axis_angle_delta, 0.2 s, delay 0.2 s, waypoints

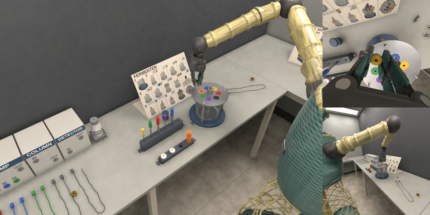R 642 -470 239, -1 0 -100, -89 -46 1, 23. Base. Camera 426 694 1112, 26 -68 -68, -94 -33 -3

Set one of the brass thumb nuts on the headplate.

position: -0.3 -3.8 -2.0; rotation: 0.73 -0.20 -0.65 0.1; gripper: 0.0
base: 0.0 0.0 0.0
